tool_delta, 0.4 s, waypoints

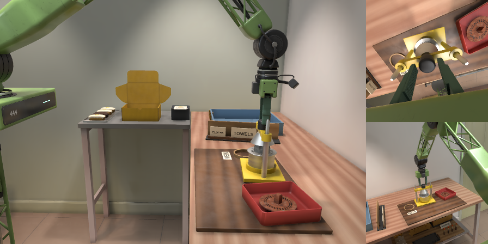R 265 225 921, 0 100 0, -13 0 -99, 48. Base. Camera 1237, 0 24 97, 100 0 0

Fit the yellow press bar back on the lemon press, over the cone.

R465500428500500500540 B500500500
